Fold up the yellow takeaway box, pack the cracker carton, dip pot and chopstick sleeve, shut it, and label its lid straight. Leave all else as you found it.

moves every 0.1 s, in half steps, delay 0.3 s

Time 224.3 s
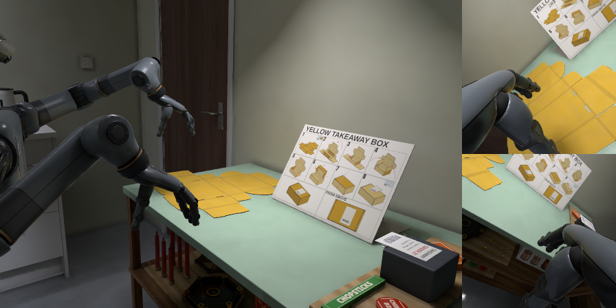C514 R465581425500600500590500544096t517487622i529606624m506607625r482607621e387580361 L453557558500600500411500455096t517513622i529394623m506393625r482393621e356530591

hold
R500496500 L500496500
R500484500e500484500 L500484500e500484500
R500470500e498468499 L500468500e500468500
R498456499e500458500 L498456499e500458500
R498448499e506456500 L498448499e501456498
R500454500e504460501 L500454500e501458498
R500458500e502460501 L500458500e500460500
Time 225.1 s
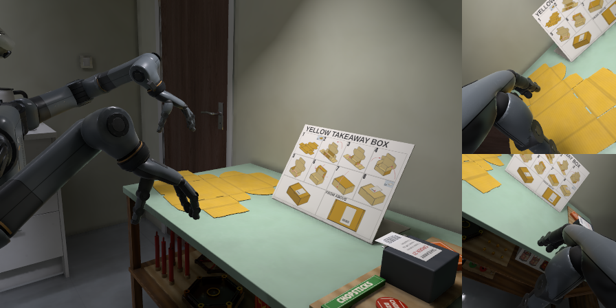C514 R464575425500600500590500544096t517487622i529606624m506607625r482607621e388574361 L453551558500600500411500455096t517513622i529394623m506393625r482393621e356525591

R500458500e500458500 L500460500e500460500
R500460500e500458500 L500460500e500460500
R500462500e498460499 L500462500e500460500
R500462500e500460500 L500462500e500460500
R500460500e500462500 L500460500e500460500
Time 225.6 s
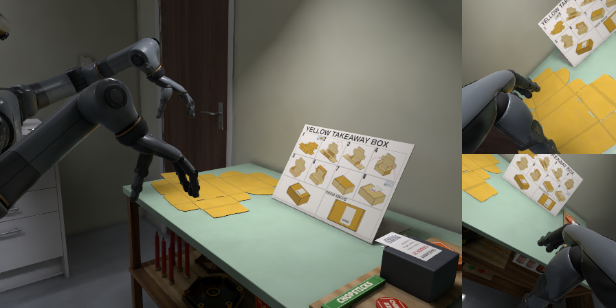C514 R465563425500600500590500544096t517487622i529606623m506607625r482607621e388563361 L453539558500600500411500455096t517513622i529394623m506393625r482393621e356514591

R500460500e500462500 L500460500e500460500
R499466502e496464501 L500466500e499464502
R499480502e492470500 L500480500e497472503
hold
L499500502
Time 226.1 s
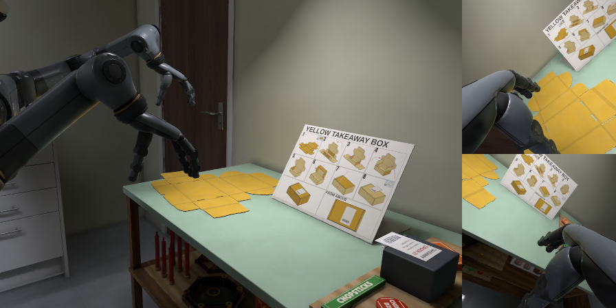C514 R465552426500600500590500544096t517487622i529606623m506607625r482607621e388553361 L453528558501600500411501455096t517513622i529394623m506393625r482393621e356503591

hold
hold
hold
B503500504
B513500518
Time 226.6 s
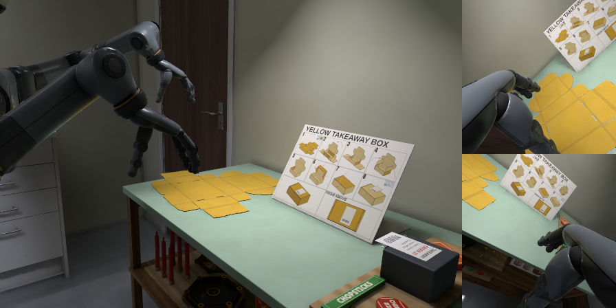C514 R465552426500600500590500544096t517487622i529606623m506607625r482607621e387551361 L454528558500600500411500455096t517513622i529394623m506393625r482393621e356501591

L501502502 B526501537
L505506510 B535502551
R509502511 B536502552
B530501541
B517500522
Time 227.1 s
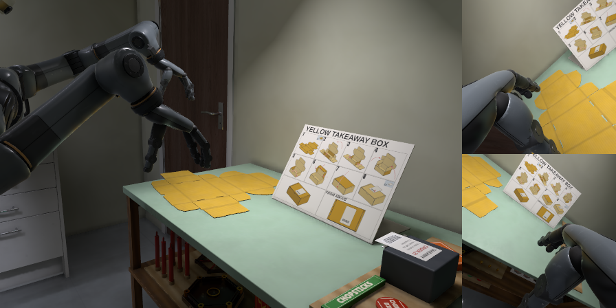C514 R476552442501600501585499552096t517487622i529606623m506607625r482607621e405551371 L452528573501600501416501447096t517513622i529394623m506393625r482393621e352501597

L491490485
R492496485 L492490483
hold
R501502503
R503502508 L505506509
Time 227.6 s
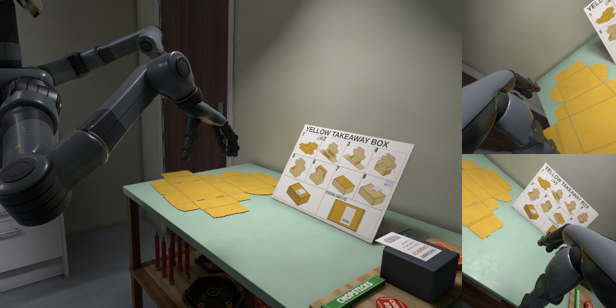C514 R485551457500600500581500559096t517487622i529606623m506607625r482607621e420551382 L451527586501600501420501440096t517513622i529394623m506393625r482393621e349501603

hold
hold
hold
hold
hold
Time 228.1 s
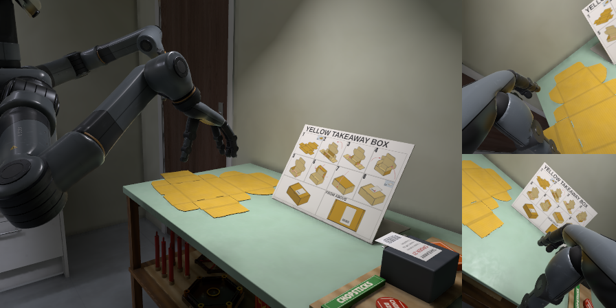C514 R485552458500600500581500559096t517487622i529606623m506607625r482607621e420551382 L451528587500600500420500440096t517513622i529394623m506393625r482393621e350501603

E508506
E525520
E540532
E539531
hold
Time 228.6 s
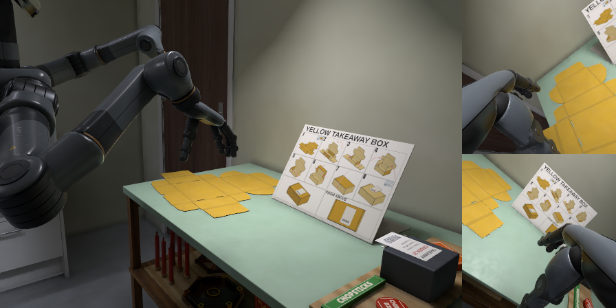C514 R485552458500600500581500559096t517487622i529606623m506607625r482607621e420551382 L451528587500600500420500440096t517513622i529394623m506393625r482393621e350501603

hold
hold
hold
hold
hold
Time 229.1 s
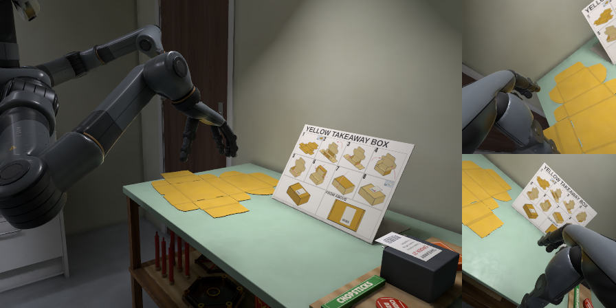C514 R485551458500600500581500559096t517487622i529606623m506607625r482607621e420551382 L451528587500600500420500440096t517513622i529394623m506393625r482393621e350501603

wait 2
L502502494497502498500
L506504485492504497500
L510508475488508496500
L515508464481512492500e499506502
L519510455475514490500e499506502
L520506443470514487500e498512503
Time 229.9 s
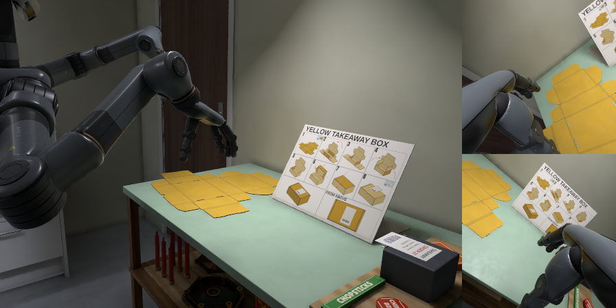C514 R485551458500600500581500559096t517487622i529606623m506607625r482607621e420551382 L453529584502600495418499443096t517513622i529394623m506393625r482393621e350503603

L521502434464514485500e499520504
L525496429458514480500e498528506
L526486428450514478500e498530506
L525474425444512476500e499528504
L526460431438508474500e497530505
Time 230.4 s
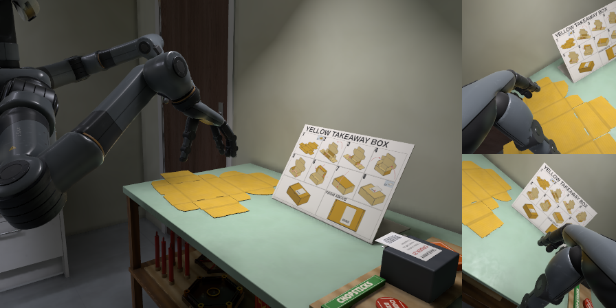C514 R485551458500600500581500559096t517487622i529606623m506607625r482607621e420551382 L460530565514591462410495456096t517513622i529394623m506393625r482393621e350507604

L527446443432502472500e494534505
L529434462427496472500e491536506
L530426484422488473500e492540504
L534420514416480474500e491544506
L537422545414472477500e489546502
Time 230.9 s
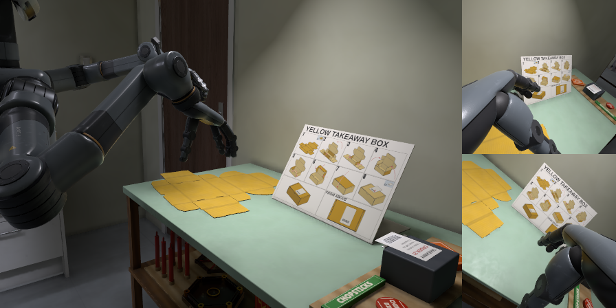C514 R485552458500600500581500559096t517487622i529606623m506607625r482607621e420551382 L467517549528555421407495463096t517513622i529394623m506393625r482393621e349514605

L538430575409464481500e494546501
L537444598403458486500e498546499
L535460614394456492500e503552495
L531480621386456496500e511556491
L527508623377458502500e517562485
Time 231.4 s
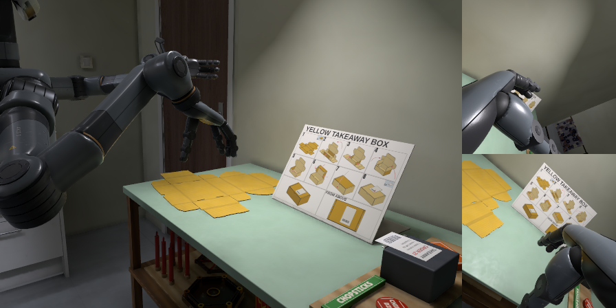C514 R485551458500600500581500559096t517487622i529606623m506607625r482607621e420551382 L477495563556478420417477449096t517513622i529394623m506393625r482393621e347526605

L519548620372458509500e521566480
L510590612370458515500e519568476
L500630595373458522500e519568472
L489666575373458529500e516566470
L473698557368456535500e509564470
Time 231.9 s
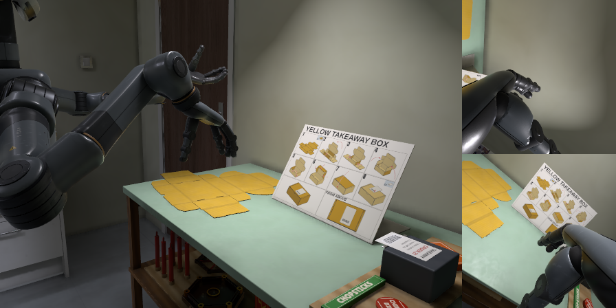C514 R485551458500600500581500559096t517487622i529606623m506607625r482607621e420551382 L484500598575434505437426476096t517513622i529394623m506393625r482393621e351542602

L453712547364452535500e497556473
L434702549367448527500e481542485
L430668556379444516500e471524497
L430634559393442507500e466512503
L431606557404440502500e464504507
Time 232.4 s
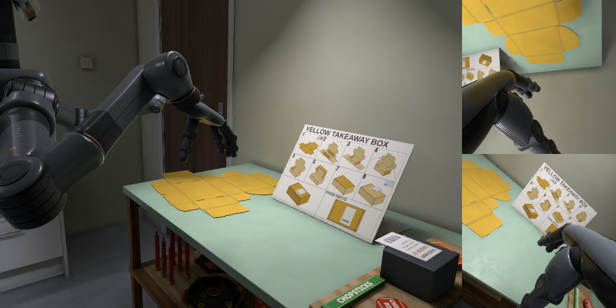C514 R485552458500600500581500559096t517487622i529606623m506607625r482607621e420551382 L473554617563512577452429551096t517513622i529394623m506393625r482393621e350557595

L434588549412440500500e465502508
L439570543421442499500e467500509
L444558535428444499500e468498507
L451548529435448499500e471496507
L454538524441452498500e472498505
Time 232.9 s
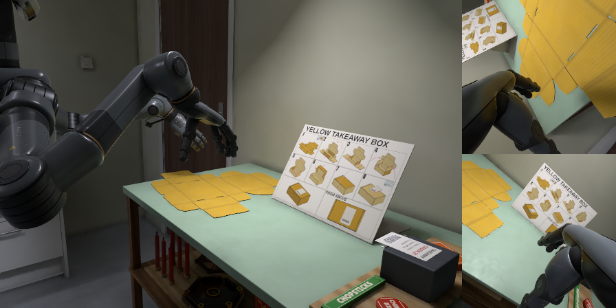C514 R485552458500600500581500559096t517487622i529606623m506607625r482607621e420551382 L454585630523577559419481556096t517513622i529394623m506393625r482393621e341559596

L459530520448458498500e475500505
L467522516455462498500e479498502
L474516513464468499500e482498502
L479510510471474500500e486498503
L483510507477480498500e489500502
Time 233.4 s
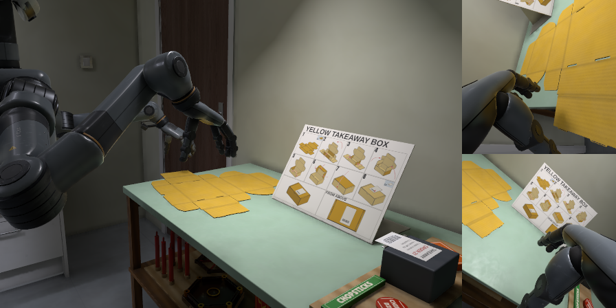C514 R485551458500600500581500559096t517487622i529606623m506607625r482607621e420551382 L441596635508598518402504520096t517513622i529394623m506393625r482393621e334559598

L488504506484486499500
L495502504491492499500
hold
hold
L500500500
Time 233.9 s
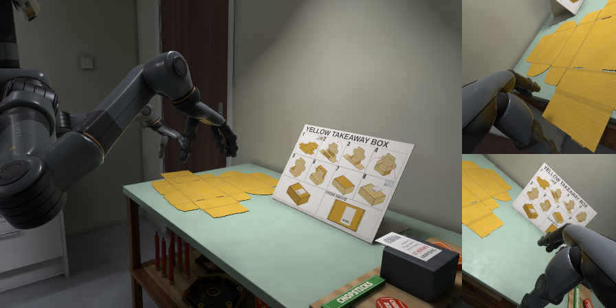C514 R485551458500600500581500559096t517487622i529606623m506607625r482607621e420551382 L437598636507600500400507502096t517513622i529394623m506393625r482393621e331558598

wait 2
Lt517491502i501493497m500497500
Lt548462497i502482491m500484497r499493497
Lt559432480i503471480m500472491r498480491
Lt537413460i503472478m500464482r497475487
Lt495420455i502484485m500472481r497474482
Lt477450471r498486489
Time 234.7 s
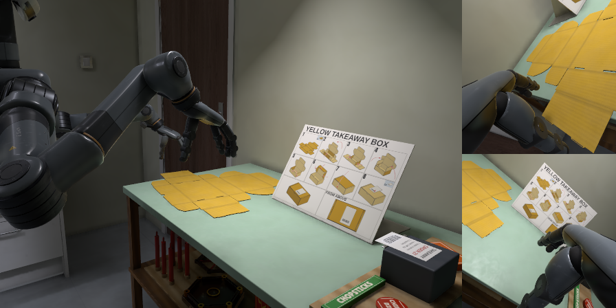C514 R485551458500600500581500559096t517487622i529606623m506607625r482607621e420551382 L438598636507600500400507501085t565478619i531376614m506376621r481384618e331559598

Lt479478489i500497496m500494493r499491491
Lt492494498r499495495
hold
Rt517509502i501507497m500503500r500501500 Li500499499
Rt548538497i502518491m500516497r499508497
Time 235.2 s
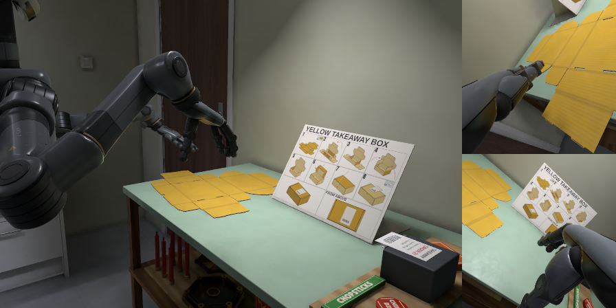C514 R485551458500600500581500559096t517487622i529606623m506607625r482607621e420551382 L438598636507600500400507501029t562399575i533359598m506348602r478358600e331559598

Rt559568480i503529480m500531489r498520491 Lt498499500r500500499
Rt537586460i503528478m500531486r497525486 Lt497499500
Rt495580455i502516485m500527482r497525482 Lr500500499
Rt478550471i501506494m500514489
Ri500504496m500508492r499509491
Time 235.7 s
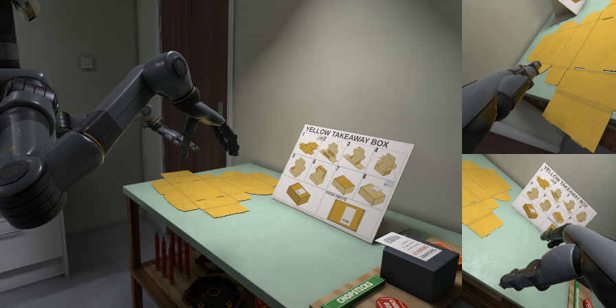C514 R485551458500600500581500559077t576537612i532629610m506631618r481622615e420551382 L438598636507600500400507501029t560398574i533357596m506347601r478356597e331559598

Rm500503496r499505495
R503506502t495503499 L500500500499502504500
R526540518495494507500r500501499 L507498497501508523500
R553578536492486512500 L516496494503514541500
R565592547489484512500t500500499 L523496494505518549500
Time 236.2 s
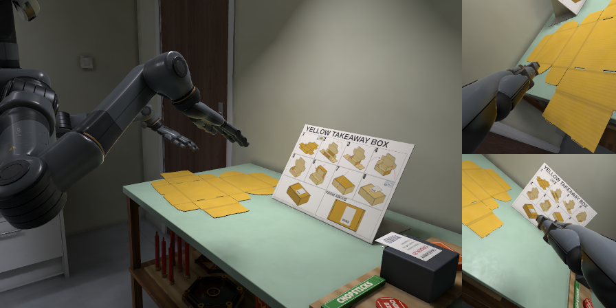C514 R485552458500600500581500559029t560602575i533643597m506652602r478644597e420551382 L437598636507600500400507502028t558397574i533357596m506347601r478356597e332558598

R562590550489484512500t501500500 L522496493505518549500
R551576552492482509500t499500500 L511494495503512531500
R542566556491482506500
R533558564492480504500t499500500
R527556577492480504500
